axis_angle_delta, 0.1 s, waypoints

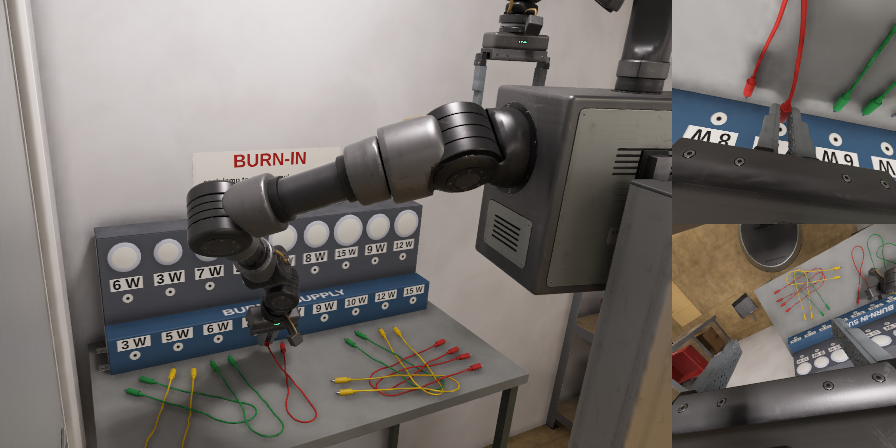R 311 50 635, 0 0 -100, 0 100 0, 110. L 481 484 54, 49 11 -86, -21 98 0, 11. Base. Camera -601 601 712, 92 -23 -32, -23 -97 5

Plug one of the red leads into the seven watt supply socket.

right position: 0.1 -0.1 0.0; rotation: 0.59 0.79 -0.15 0.1
left position: 1.8 0.8 -0.2; rotation: -0.01 -0.04 1.00 1.0; gripper: 0.0
base: 0.1 0.0 0.0
